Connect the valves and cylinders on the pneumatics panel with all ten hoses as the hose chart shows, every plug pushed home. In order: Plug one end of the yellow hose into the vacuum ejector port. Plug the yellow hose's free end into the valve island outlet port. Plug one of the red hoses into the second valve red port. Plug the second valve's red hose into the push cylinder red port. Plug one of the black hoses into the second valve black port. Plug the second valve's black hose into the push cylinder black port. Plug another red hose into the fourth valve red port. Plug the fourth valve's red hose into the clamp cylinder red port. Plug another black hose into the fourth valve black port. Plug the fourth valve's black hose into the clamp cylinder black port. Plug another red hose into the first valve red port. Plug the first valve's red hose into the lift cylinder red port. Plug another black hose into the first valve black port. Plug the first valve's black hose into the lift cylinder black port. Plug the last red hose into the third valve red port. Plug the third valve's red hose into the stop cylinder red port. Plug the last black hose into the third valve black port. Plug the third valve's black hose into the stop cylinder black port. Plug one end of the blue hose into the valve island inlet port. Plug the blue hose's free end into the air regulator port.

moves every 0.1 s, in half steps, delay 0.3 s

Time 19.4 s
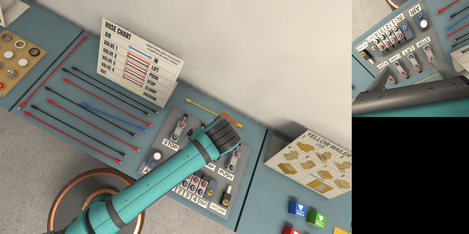C570 R553677272500600500426500568110

hold
R504500501
R520508511501502498500
R546520521499506497491
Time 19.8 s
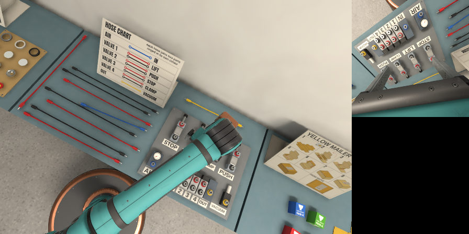C570 R553677272500600500426500568110

R577534536497518491500
R598544547495530484480
R609548551494542475500
R615548553493552470488
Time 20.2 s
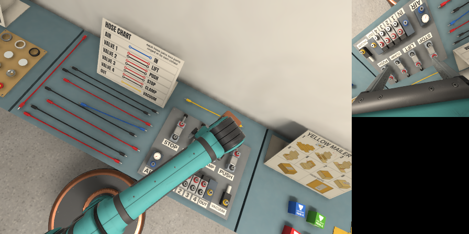C570 R558679275501600500428501570101

R617548554495558465500
R616550555498560461488
R613552554501558458500
R611556552503556459487
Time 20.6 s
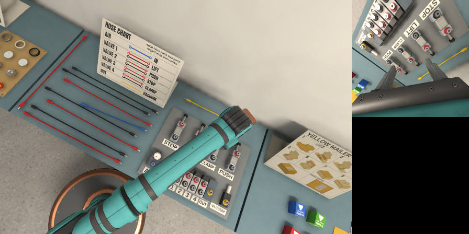C570 R579688284515599493452513586076

R609560553508556458500
R607566552510554457488
R603570551513552454500
R599572552513550454493
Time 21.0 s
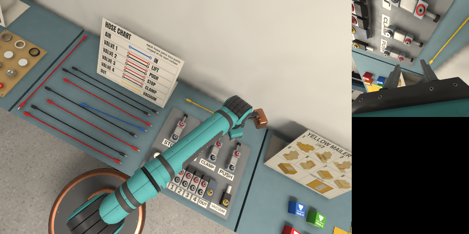C570 R600699295534593484491520598051

R594572552513542460500
R589568549513532468500
R575558540509518480500
R558542530504510487500
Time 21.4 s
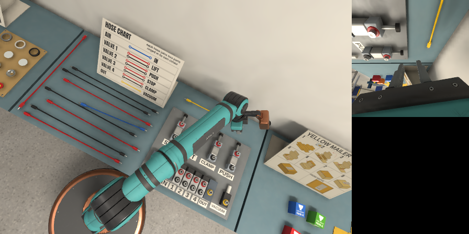C570 R620712304552582477528509595032

R530522516
R511508506
R500498500
hold
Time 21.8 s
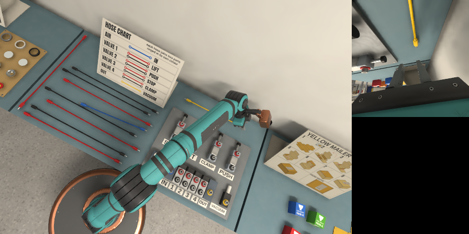C570 R633723312558577474540500592032

hold
hold
hold
R496494499
hold
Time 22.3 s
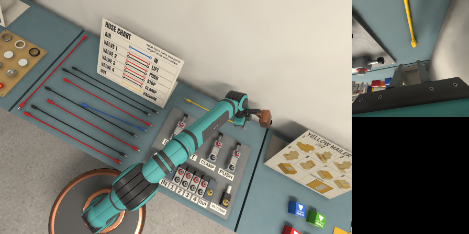C570 R634724312559576474540500592032

R496494499
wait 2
R491510508
R486526516
R480542527500498500500
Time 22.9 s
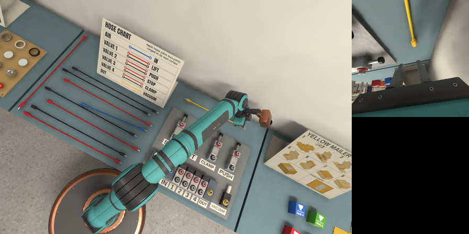C570 R634723312559576474540500592032

R480548529
R482548523
R487544515
R494534506
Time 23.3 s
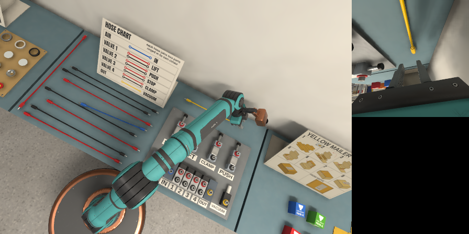C570 R631729315559576474540500592032

R497524503
R498512499
hold
hold
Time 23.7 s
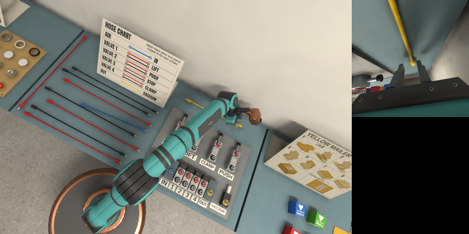C570 R630737318559576474540500592032

R498496499500500500467
hold
hold
hold
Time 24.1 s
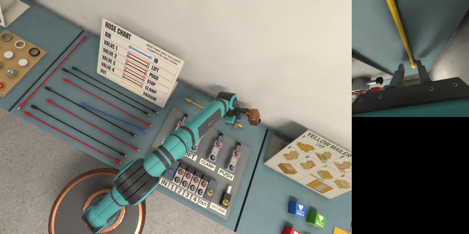C570 R630738318559576475540500592032

hold
hold
R498498499502500501532
R498494499
R497478497
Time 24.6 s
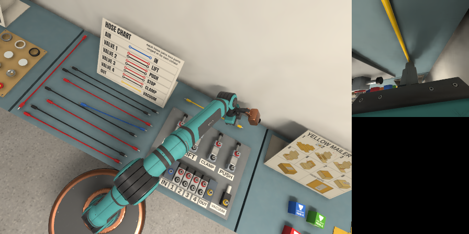C570 R630738318559577474540500592000

R497460497
R494442492
R491434489
R492438487
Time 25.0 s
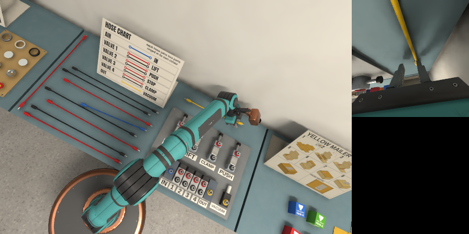C570 R629735318559577475539500592032

R494452487
R496474492
R497486495
hold
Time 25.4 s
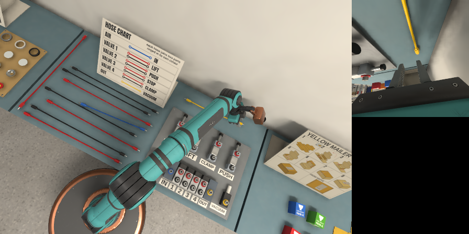C570 R628726316559577475539499592032

hold
hold
R509512505500498500500
R521528513500494500500
R534546520500490500500
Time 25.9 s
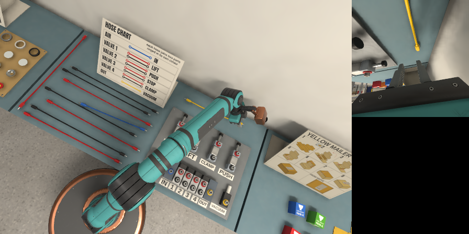C570 R628723316559577475540500592032

R537554521500488500500
R530554516
R522550511
R509540505500498500500
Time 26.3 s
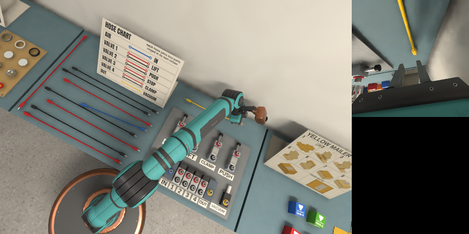C570 R633729318560577477536500593032

R503528503
R498512499
hold
hold
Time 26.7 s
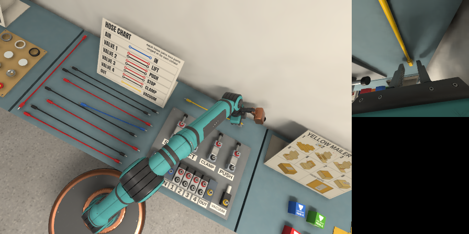C570 R637739320560577479533500594032

hold
R498498499500500500468
hold
hold
hold
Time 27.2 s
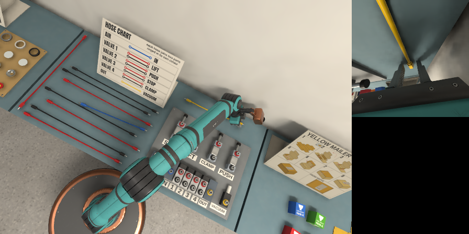C570 R637740320560577479533500595032

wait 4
R492472497
R484446497
R474412496
R468394494
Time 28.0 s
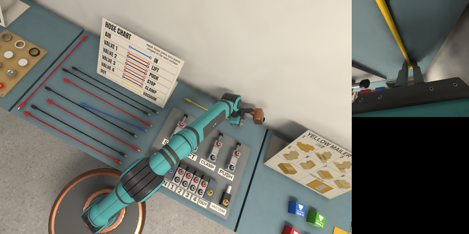C570 R637740320560577479533500595013

R461380489
R454374485
R447370480504504501500
R446370480509508503500
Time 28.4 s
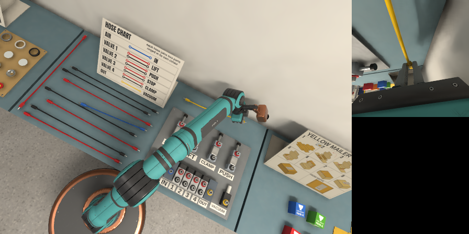C570 R632725319560577479533500595013

R446370480519516506500
R446370480528522509500
R445372475536528512500
R444376465540532511500
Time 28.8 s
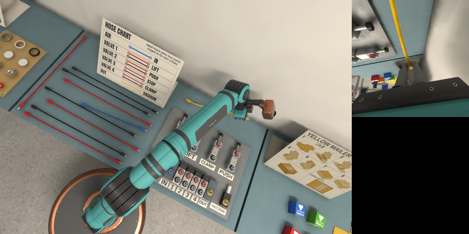C570 R623701316559579480536497593013

R446396440540532513500
R447420413540532513500
R452448389540530513500
R457470376540532511500
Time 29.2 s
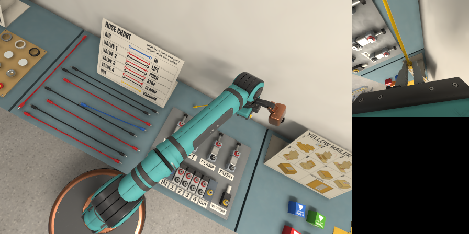C570 R612676309549587491555477580013

R461484371540532513500
R461488369540532513500
R461488369538532513500
R462486367538532513500
